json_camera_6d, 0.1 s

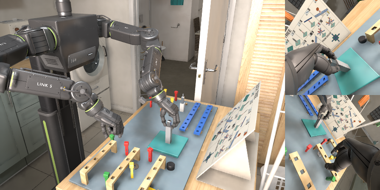R -105 144 810, 1 90 43, 100 0 -3, 21, tips 13 16 104, 13 63 105, 5 36 62, -8 34 55, -18 33 50. L 114 127 956, 4 89 45, -88 -19 44, 21, tips 14 -21 105, 20 -55 106, 9 -54 105, -9 -36 47, -18 -35 43. Base. Camera 1476, -2 -90 -43
{"right": {"position": [-0.105, 0.144, 0.810], "rotation": [0.023, -0.426, 0.904, 1.000, 0.000, -0.025], "gripper": 0.021, "thumb": [0.013, 0.016, 0.104], "index": [0.013, 0.063, 0.105], "middle": [0.005, 0.036, 0.062], "ring": [-0.008, 0.034, 0.055], "little": [-0.018, 0.033, 0.050]}, "left": {"position": [0.114, 0.127, 0.956], "rotation": [-0.478, 0.417, -0.773, -0.878, -0.185, 0.442], "gripper": 0.021, "thumb": [0.014, -0.021, 0.105], "index": [0.020, -0.055, 0.106], "middle": [0.009, -0.054, 0.105], "ring": [-0.009, -0.036, 0.047], "little": [-0.018, -0.035, 0.043]}, "base": [0.000, 0.000, 0.000]}

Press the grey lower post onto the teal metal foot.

{"right": {"position": [-0.095, 0.155, 0.807], "rotation": [-0.182, -0.417, 0.890, 0.983, -0.086, 0.161], "gripper": 0.021, "thumb": [0.013, 0.016, 0.104], "index": [0.013, 0.063, 0.105], "middle": [0.005, 0.036, 0.062], "ring": [-0.008, 0.034, 0.056], "little": [-0.018, 0.033, 0.050]}, "left": {"position": [0.116, 0.100, 0.952], "rotation": [-0.478, 0.417, -0.773, -0.878, -0.187, 0.441], "gripper": 0.027, "thumb": [0.014, -0.017, 0.104], "index": [0.020, -0.060, 0.105], "middle": [0.010, -0.059, 0.105], "ring": [-0.008, -0.035, 0.047], "little": [-0.018, -0.034, 0.044]}, "base": [0.000, 0.000, 0.000]}
